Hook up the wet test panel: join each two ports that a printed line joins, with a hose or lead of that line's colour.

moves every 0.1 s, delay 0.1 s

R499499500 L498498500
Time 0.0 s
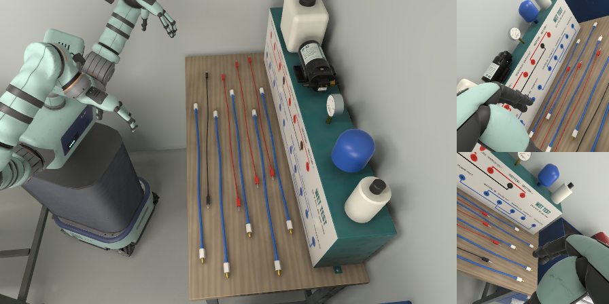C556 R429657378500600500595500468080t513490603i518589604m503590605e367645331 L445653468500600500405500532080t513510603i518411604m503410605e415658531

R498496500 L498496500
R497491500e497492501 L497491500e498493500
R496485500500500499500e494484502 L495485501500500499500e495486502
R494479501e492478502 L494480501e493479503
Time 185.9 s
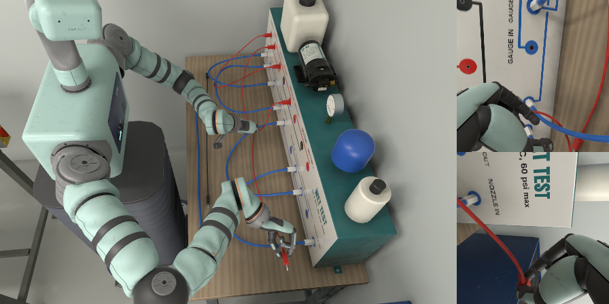C556 R536697304516572433599485507002t512528604i514549605m506537554e468642271 L522730426507578562400504506012t513478604i513443605m506463562e462706463

R499454480494501493500t501505499i500495499 L526523475499492499500
R499467486496501495500t501506498i500494498 L518516482499495499500
R499485494t501508498i501493498 L507505493
R499495500t501509497i501491497m500501499 L502500502
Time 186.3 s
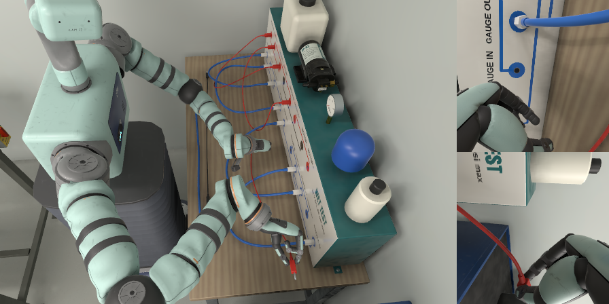C556 R536681297521566428597477508002t512528604i513549605m506537554e463637268 L531738416502578563400505497012t513478604i513443605m506463562e467703451

Rt501510497
Rt502511496i502489496
Rm500500499
Ri502488496
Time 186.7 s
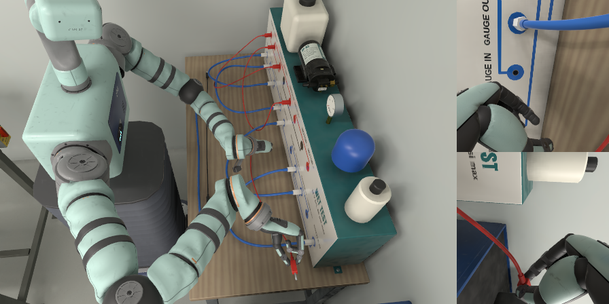C556 R536680297521566428597477507001t513529604i513549605m506538554e462636267 L532739416502579562400505497012t513478604i513443605m506463562e467702452

R499499501t501511497
hold
L499499502
R498498502
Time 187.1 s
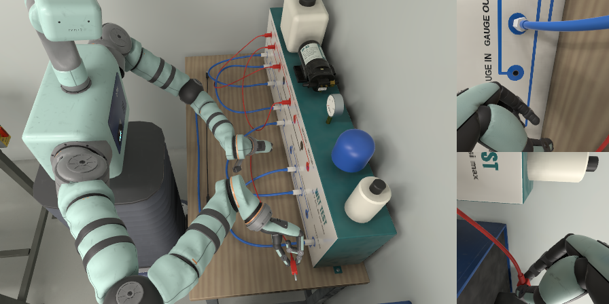C556 R536681297521566428597477507002t512529604i513548605m506538553e463637268 L532739416502579562400505497012t513478604i513443605m506463562e467702452

hold
hold
R500492490
R501487480
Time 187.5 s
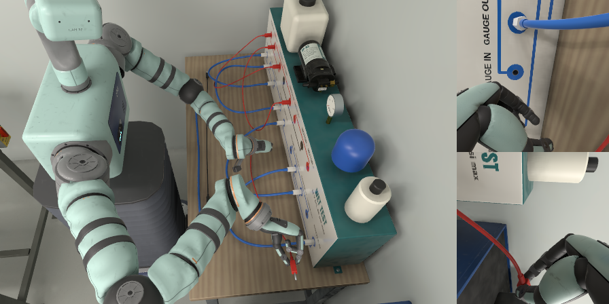C556 R536680296521566428597477507001t512529604i513548605m506538553e461636267 L532739416502579562400505497012t513478604i513443605m506463562e467702452

R500485477
R500486478t501510497i502491497
R500491487t501506498i501494498
Rt501505498i501496498m499500501
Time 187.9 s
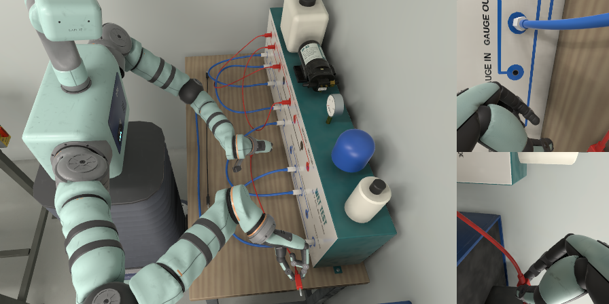C556 R537675287521566428597477507002t512529604i514548605m506538553e455633264 L532739416502579562400505497012t513478604i513443605m506463562e467702452

R499497501499500499500
R499498502m500500502
Ri500495499
hold
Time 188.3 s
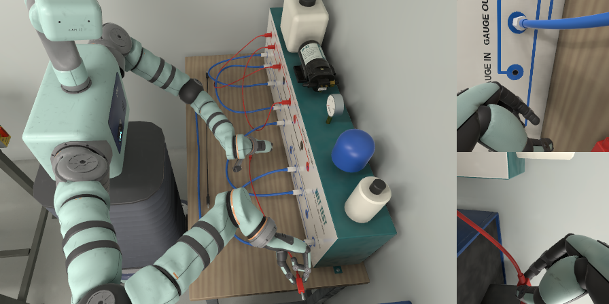C556 R537675286522565427597476508002t512528604i514549605m505538554e454633264 L532739416502579562400505497012t513478604i513443605m506463562e467702452

hold
hold
R499497502
hold
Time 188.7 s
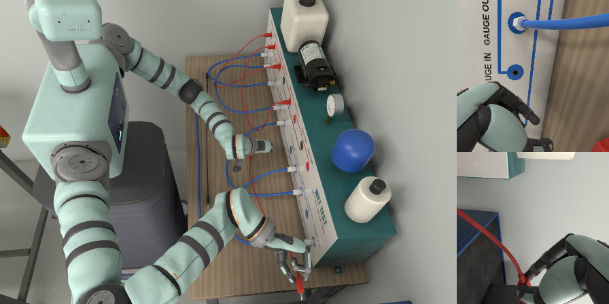C556 R537675286522565427597476507002t512529604i513549606m506538555e454633264 L532739416502579562400505497012t513478604i513443605m506463562e467702452

hold
hold
hold
L486503498494505500500
